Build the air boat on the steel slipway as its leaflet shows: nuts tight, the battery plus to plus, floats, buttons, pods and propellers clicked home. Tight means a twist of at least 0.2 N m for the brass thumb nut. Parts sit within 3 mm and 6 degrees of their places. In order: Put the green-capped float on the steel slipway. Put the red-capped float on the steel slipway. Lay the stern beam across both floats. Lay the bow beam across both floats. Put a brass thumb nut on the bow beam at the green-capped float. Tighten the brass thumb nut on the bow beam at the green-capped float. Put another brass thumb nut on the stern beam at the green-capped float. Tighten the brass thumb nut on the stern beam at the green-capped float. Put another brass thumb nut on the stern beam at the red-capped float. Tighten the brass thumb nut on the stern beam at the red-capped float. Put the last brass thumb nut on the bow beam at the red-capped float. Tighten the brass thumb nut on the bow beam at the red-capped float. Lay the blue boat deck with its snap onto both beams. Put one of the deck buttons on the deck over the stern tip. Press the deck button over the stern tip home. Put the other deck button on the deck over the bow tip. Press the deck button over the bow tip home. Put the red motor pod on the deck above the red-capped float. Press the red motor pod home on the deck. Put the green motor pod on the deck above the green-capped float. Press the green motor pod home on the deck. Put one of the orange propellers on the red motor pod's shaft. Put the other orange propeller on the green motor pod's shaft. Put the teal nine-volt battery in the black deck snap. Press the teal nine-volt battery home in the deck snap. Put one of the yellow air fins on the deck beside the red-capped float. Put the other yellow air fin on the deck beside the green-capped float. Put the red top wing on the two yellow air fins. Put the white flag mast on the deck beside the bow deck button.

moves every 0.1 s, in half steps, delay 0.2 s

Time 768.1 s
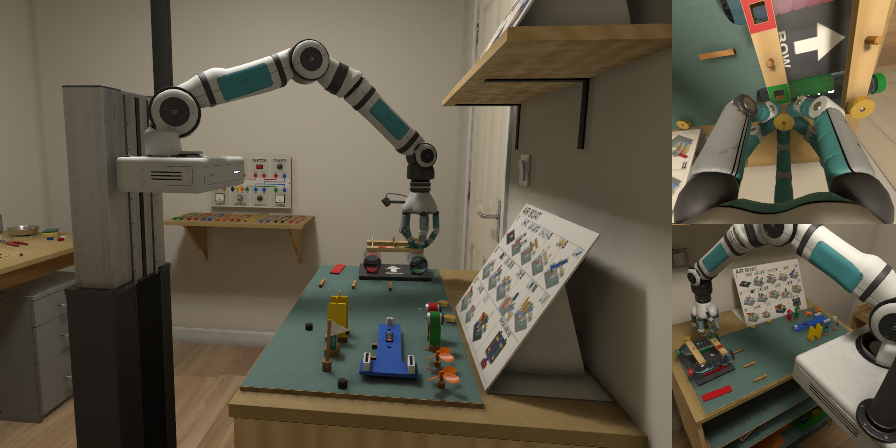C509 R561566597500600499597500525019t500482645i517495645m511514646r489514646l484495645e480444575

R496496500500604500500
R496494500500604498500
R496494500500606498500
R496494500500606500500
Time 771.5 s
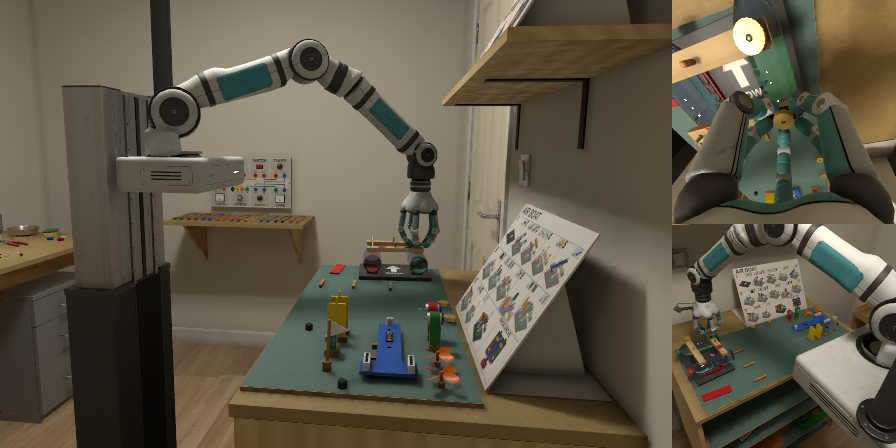C509 R561565597500600500534500406030t500477646i522493646m514519647r486519646l478493647e480443575

R498498498500396500500l499500500
R496498498500396500500
R496496498500394500500
R498496498500394500500
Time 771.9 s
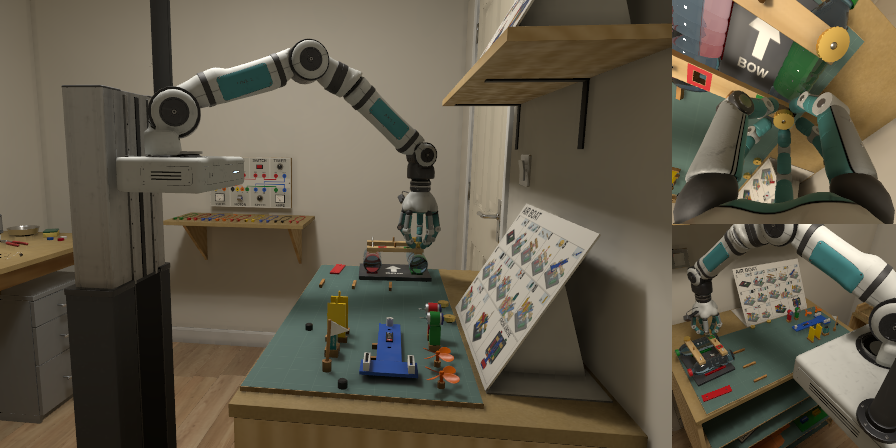C509 R561565597500600500591500458032t500476647i523493647m514519647r486520647l477493647e480443575

R498498498500396500500
R498498498500396500500
R498498500500394500500
R496498500500394500500
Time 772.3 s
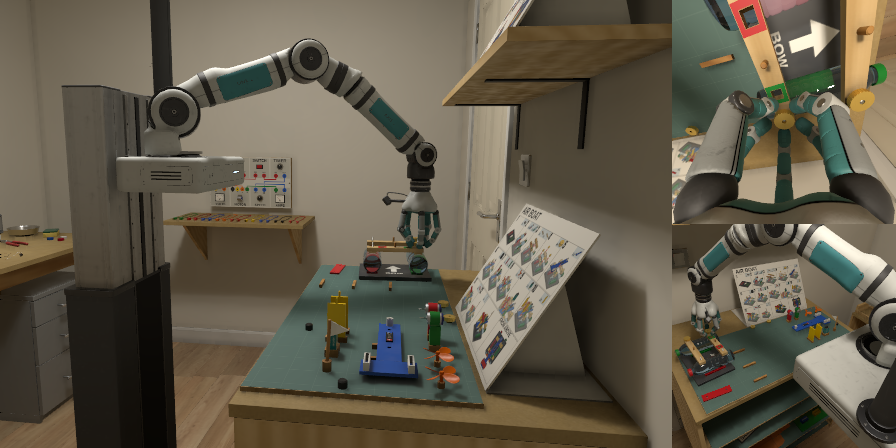C509 R561565597500600500594500535032t500476647i523493647m514519647r486520647l477493647e480443575

R496498498500396500500
R498496498500396500500
R498498498500394500500
R498498498500394500500
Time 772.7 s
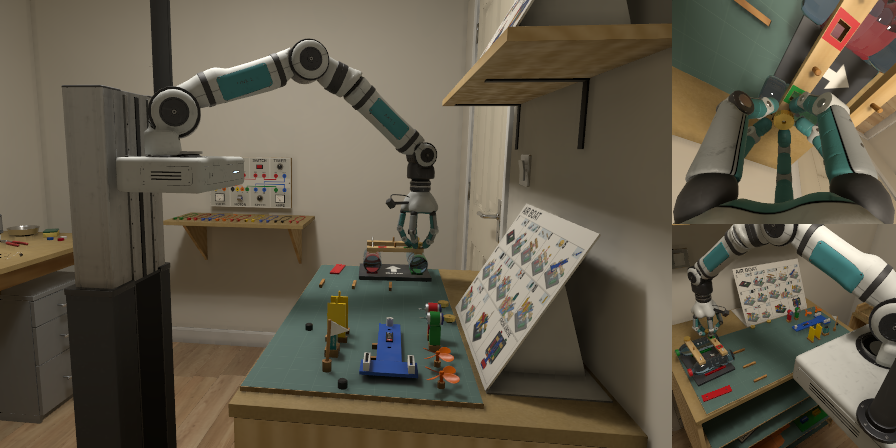C509 R560565597500600500540500592032t500476647i523493647m514519647r486520647l477493647e480443575

R498498498500394500500
R498496498500396500500
R496496500500396500500
R496496500500394500500
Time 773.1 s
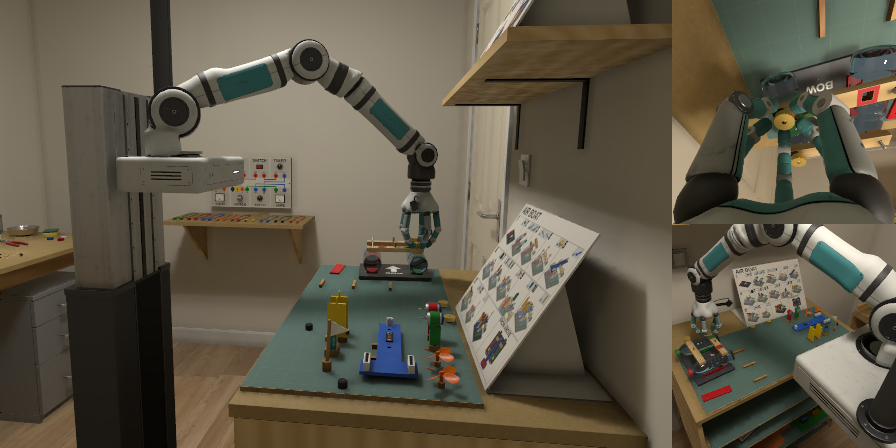C509 R561565597500600500462500593032t500476647i523493647m514519647r486520647l477493647e480444575

R498498498500394500500
R498498498500396498500
R498498498500396500500
R498496498500422500500
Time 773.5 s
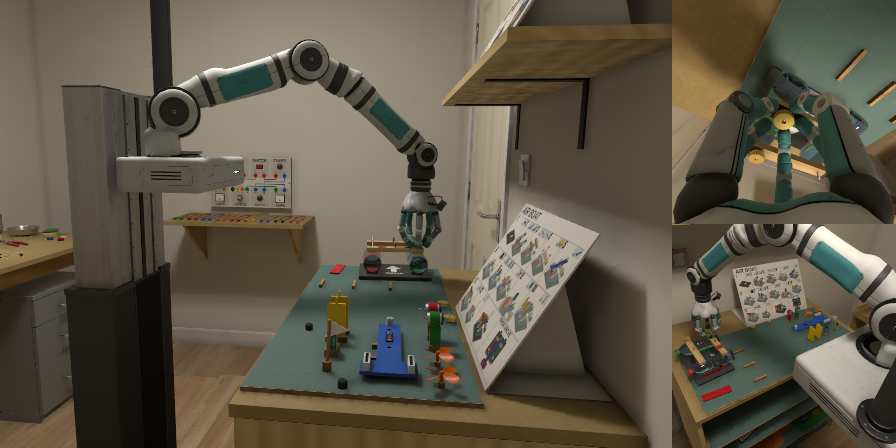C509 R561565597500600499408500538032t500476647i523493647m514519647r486520647l477493647e480444575

R496498498500464500500
hold
hold
hold
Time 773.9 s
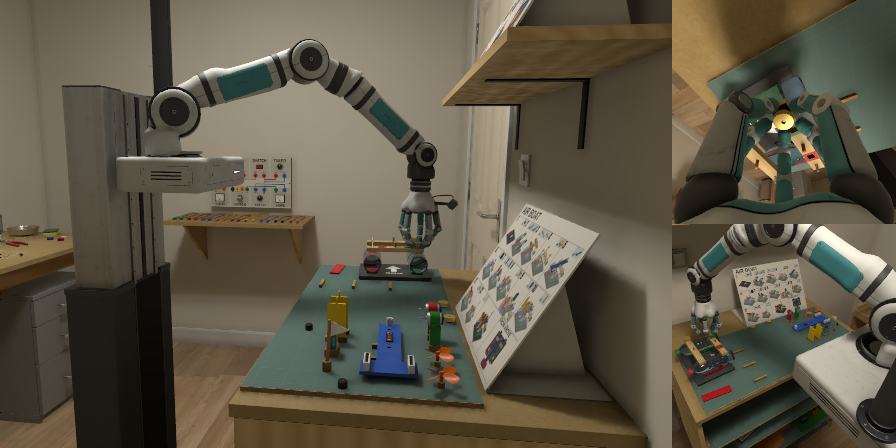C509 R560565597500600499400500494032t500476647i523493647m514519647r486520647l477493647e480444575

hold
R498498500
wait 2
Rt500501500i499500500m500499500r500499500l501500500
R496498498t500504500i496501500m498497500r502496500l504501500
Rt500505500i495501500m497496500r503496500l505502500
R498498498t500505500i495501500m497496500r503496500l505502500
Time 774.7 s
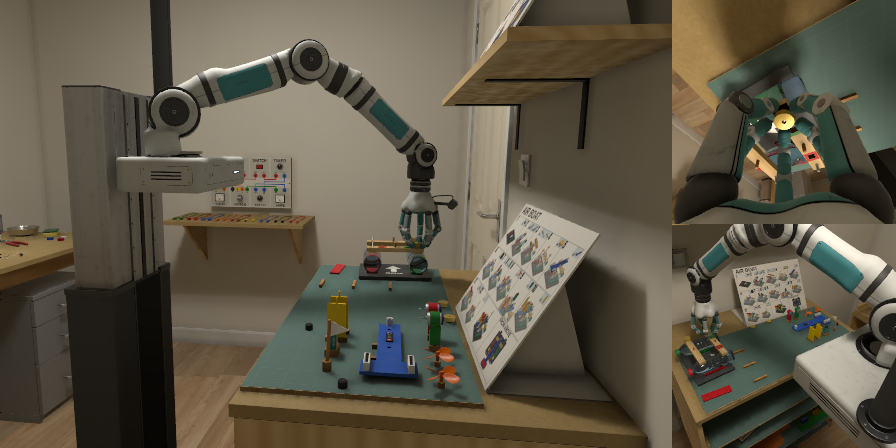C509 R560565597500600499400500494031t500476647i522493647m514519647r486519647l477493647e480444575

R498498498502508500500t500505500i495502500m497496500r503495500l506502500
R498498498502544500500t500503499i496501498m497497498r502496498l504501498
R496498498500584500500t500507496i490503494m493491494r506491494l510503494
R496500500500602500500t500512492i484505489m490486489r510486489l516505489
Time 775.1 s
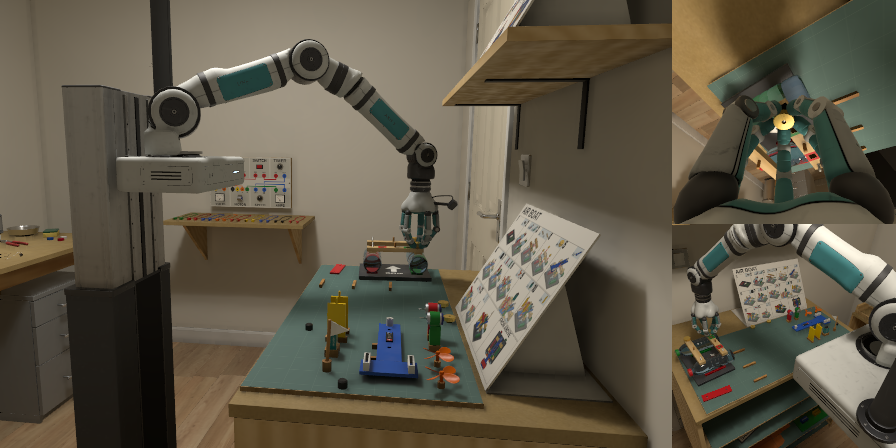C509 R560565597500600500400500501022t500481648i518494647m511515647r489516648l482495648e480444575

R498498500500604498500i484506490m490486490l517505490
R498496498500604500500t500512493m490488490
R498496498500606500500i484505491m490488491l515504491
R498496498500606500500
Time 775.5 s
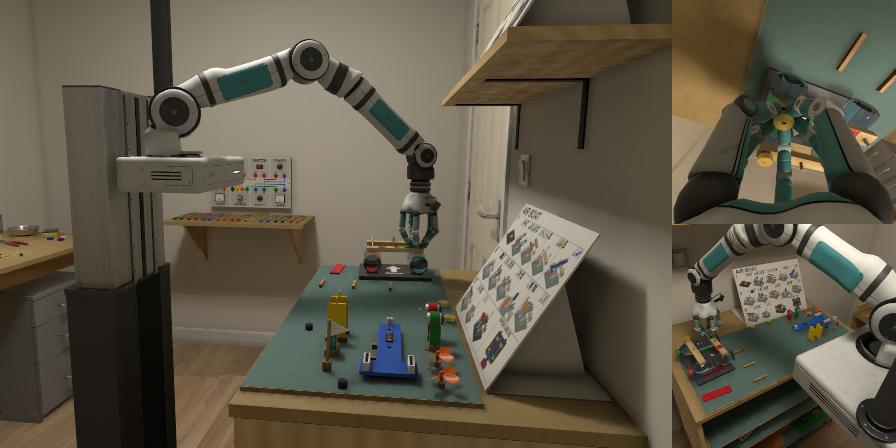C509 R560566597500600500427500569019t500482646i517495646m511513646r490514646l483495646e480444575

R496494498500606500500
R496496498500606500500
R496496498500604500500
R496496498500604500500
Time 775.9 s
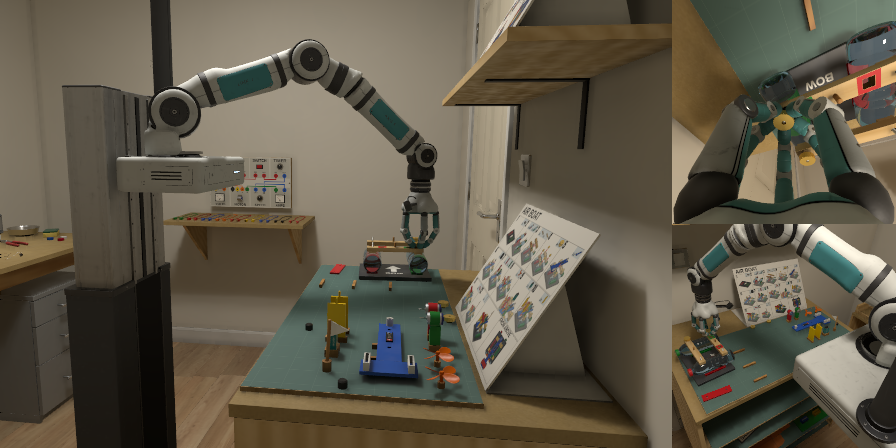C509 R560566597500600500499500600019t500482646i517495646m510514646r490514646l483495646e480444575

R496496498500606500500
R496494498500606500500
R496494498500606500500
R496496498500604500500
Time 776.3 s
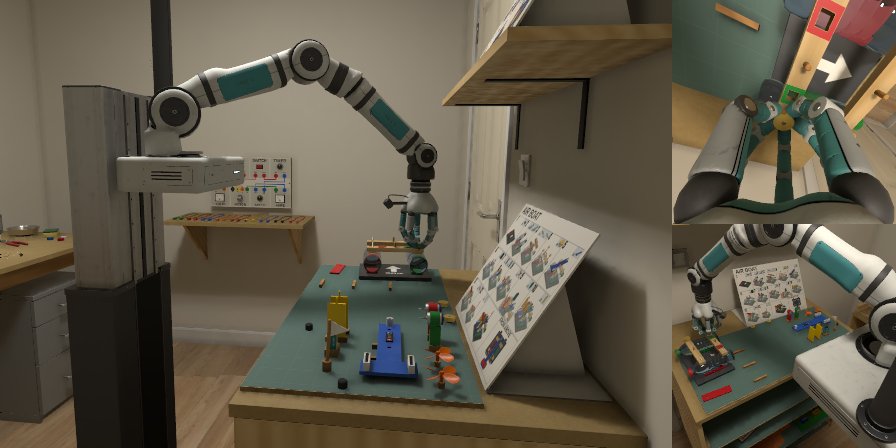C509 R560566597500600500570500571019t500482646i517495646m510514646r490515646l483495646e480444575

R496496498500604500500
R496494498500606500500
R496494498500606500500
R496496498500606500500
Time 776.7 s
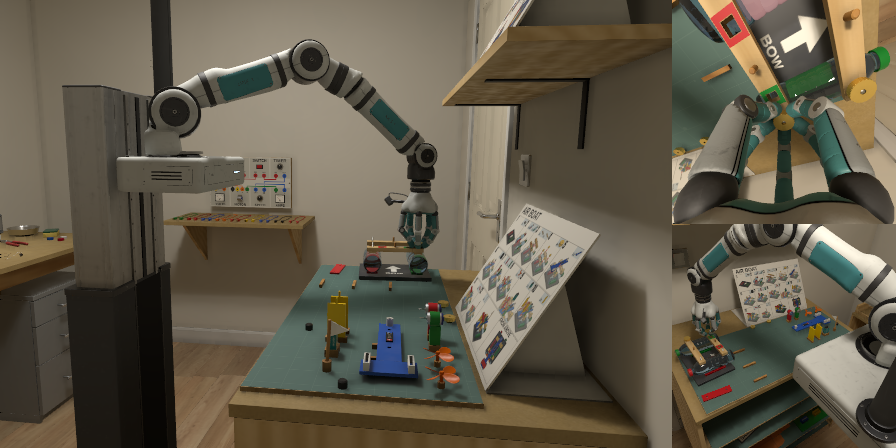C509 R561566597500600500600500500019t500482646i517495646m510514646r490515646l483495646e480444575

R496494498500606498500
R496494500500604498500
R496496500500604500500
R496494498500606500500
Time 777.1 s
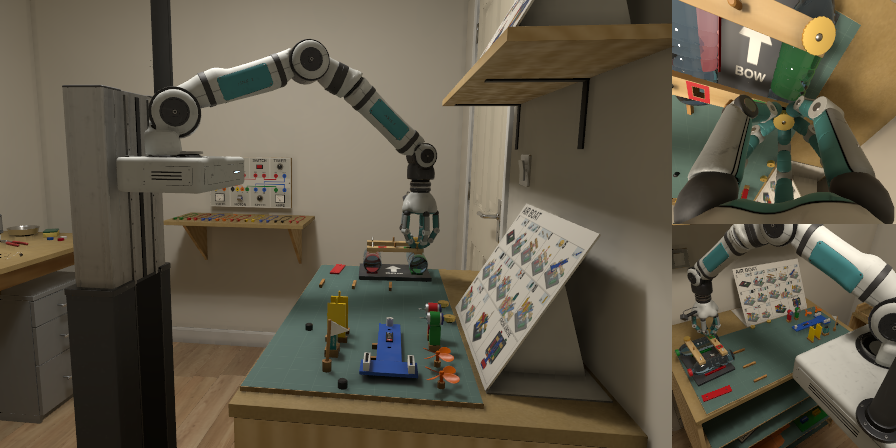C509 R561566597500600500570500428019t500482646i517495646m511514646r490515646l483495646e480444575

R496494498500606500500
R498494500500606500500
R498494500500606500500i484504490r508486491l514505491
R496494500500604498500
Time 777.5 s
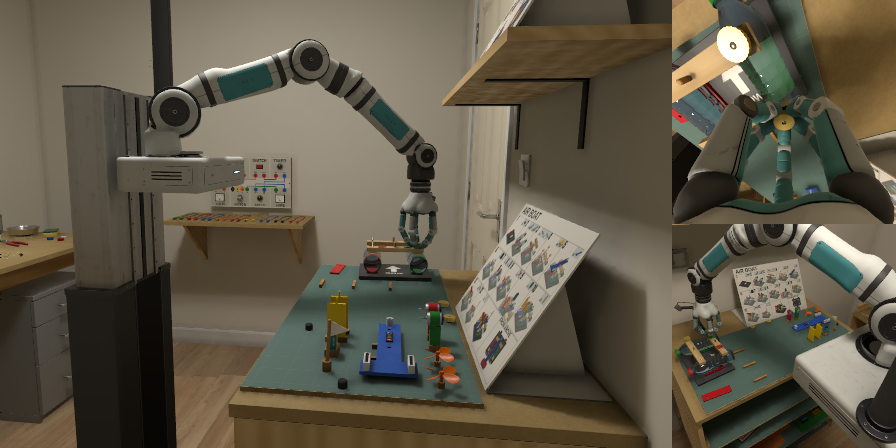C509 R560566597500600500498500400019t500482646i517495646m511514646r490514646l483495646e480444575

R496494498500604498500
R498494498500604500500
R498494498500578500500
R498494498500536500500
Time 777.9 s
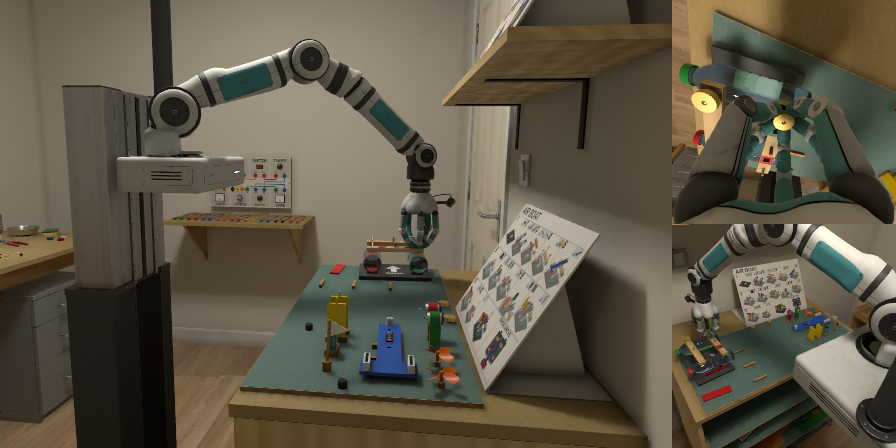C509 R560566597500600500427500431019t500482646i517494646m511514646r490514646l483495645e480443575

hold
hold
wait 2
R498492498
hold
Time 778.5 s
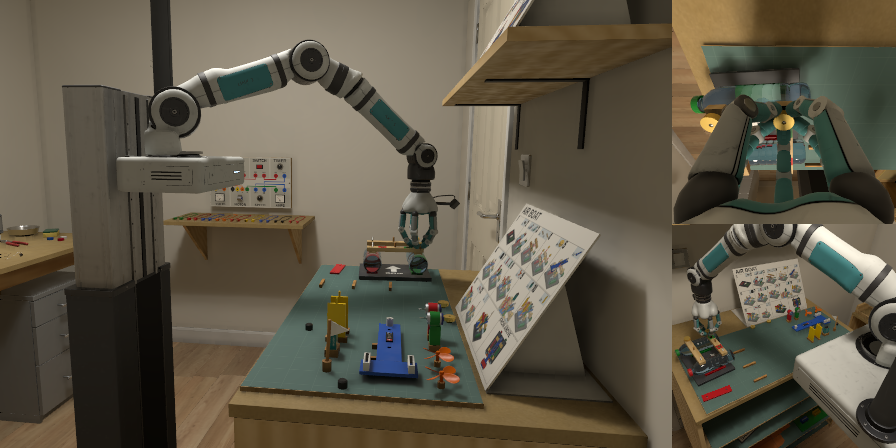C509 R560566597499600500412499452019t500482646i517495645m510514646r489514646l483495645e480444575

hold
Rt500508496i489503494m493492494r507490494l511503494
Rt500502499i497501499m498497499r502497499l503501499
Rt500499500i501500500m501500500r499500500l499500500
R498492498500494498500
R498494498500458500500t500499499m500500499r500500499l500500499
R496496500500416500500i501499499m500501499r500500499l500500499
R496500500500398500500t500497500i503498500m502503499r499502499l498499499
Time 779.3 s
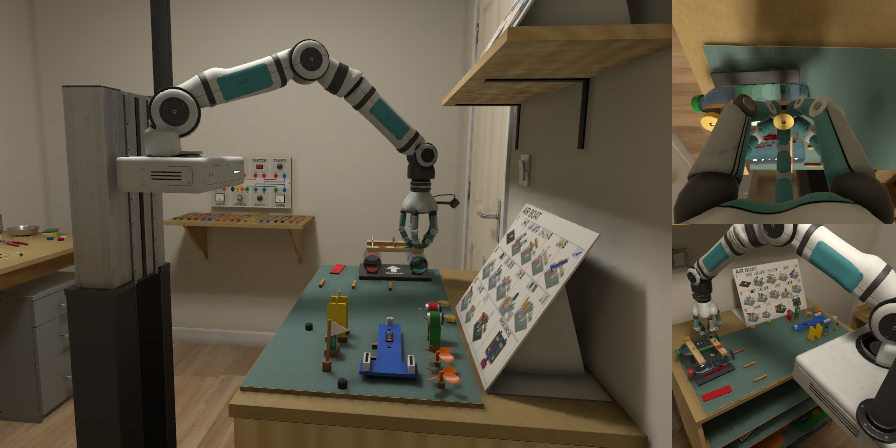C509 R561565597500600500413500450023t500480646i518494646m512515646r488516647l481494646e480443575

R496498498500396500500i504498500l497499500
R496498498500394500500i502499500r499502500l498500500
R498498498500394500500t500499500i501500500m501502500r499502500l498500500
R496500498500396502500t500499500i501500500m501502501l499499500
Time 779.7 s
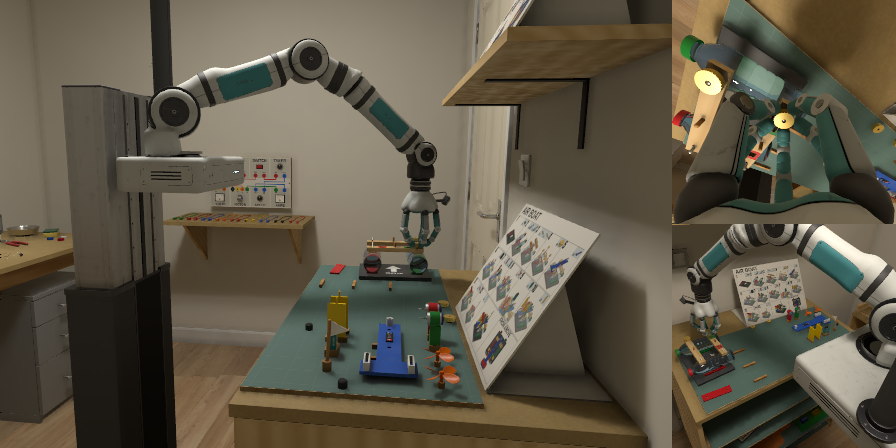C509 R561565597500600499465500406027t500478646i520493646m513517645r487517646l480494645e479443575

R496498498500396502500t500498501i502500501r499502501l498499501
R498498498500394500500
R498496498500394500500
R496498498500396500500
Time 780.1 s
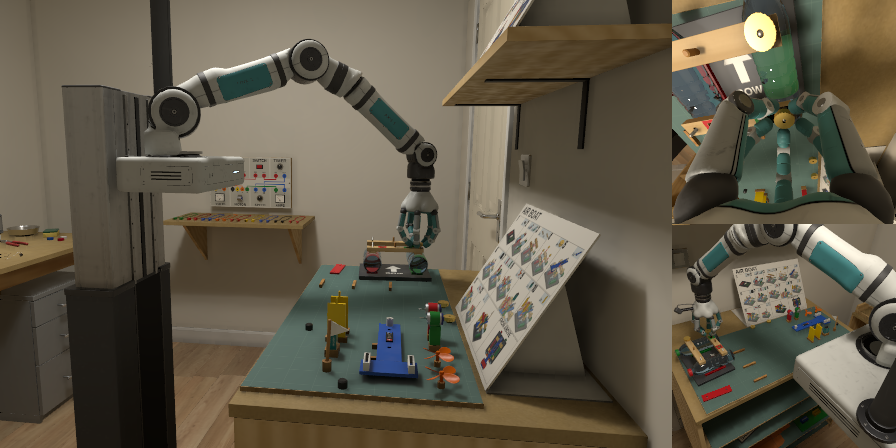C509 R560565597500600499543500410031t500477646i522493646m514519646r486519646l478493646e480443575

R498498500502396500500
R498498500500394500500
R498498498500394500500
R496496498500396500500
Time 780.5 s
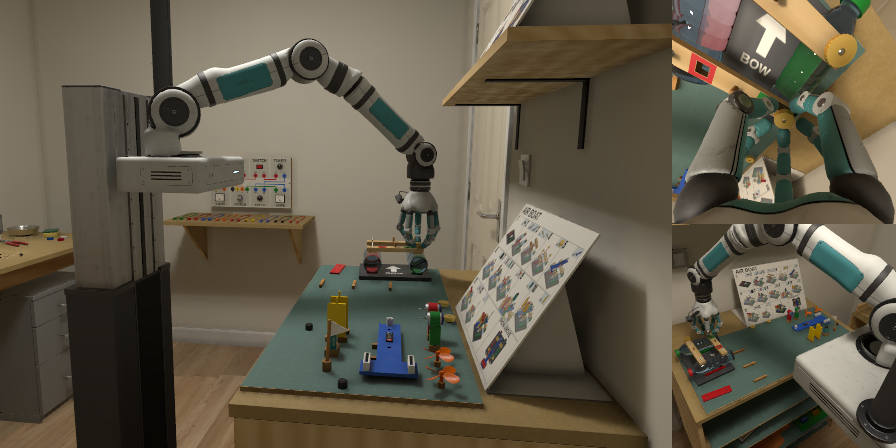C509 R560565597500600500594500467033t500476647i523493646m514519646r486520647l477493646e480443575

R496496498500396500500
R498498498500394500500
R498498498500394502500
R498498498500396500500
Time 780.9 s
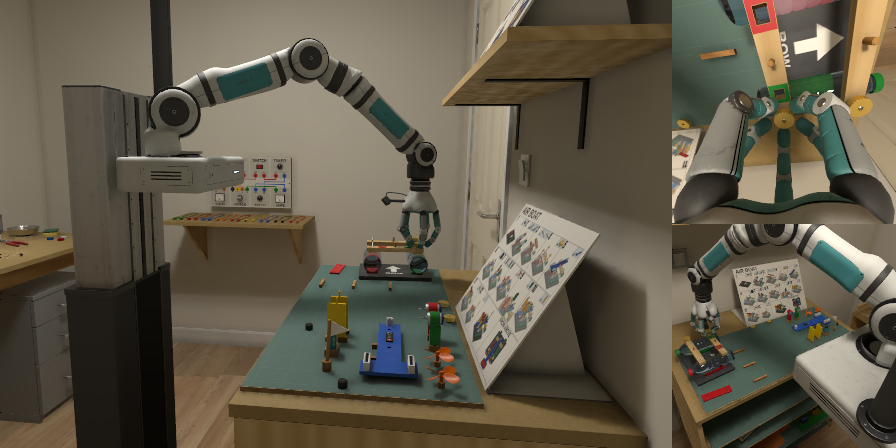C509 R560565597500600500590500544033t500476647i523493646m514519646r486520647l477493646e479443575

R498498500500396500500
R496496500500394500500
R496496498500394500500
R498496498500396500500
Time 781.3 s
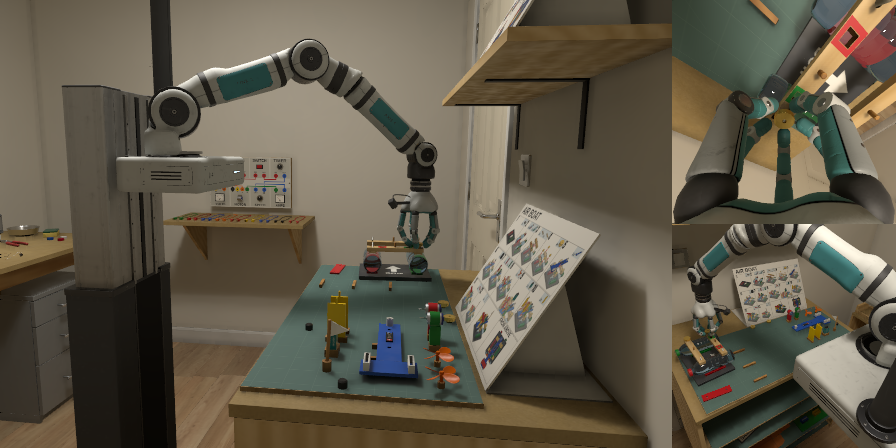C509 R561565597500600500531500595033t500476647i523493646m514519646r486520647l477493646e480444575

R498498498500396500500
R498498498500394500500
R498498498500394500500
R496498498500396500500
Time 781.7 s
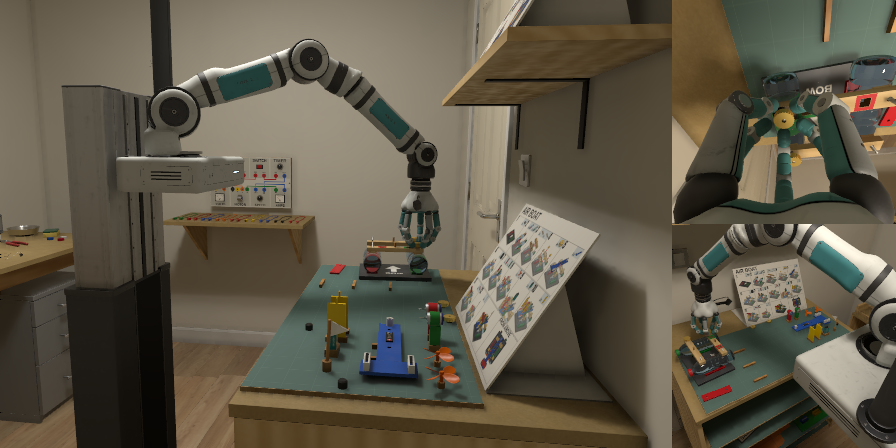C509 R561565597500600500454500589033t500476647i523493646m514519646r486520647l477493646e480444575

R496498500500396500500
R498496500500396500500
R498496498500422500500
R498498498502464500500
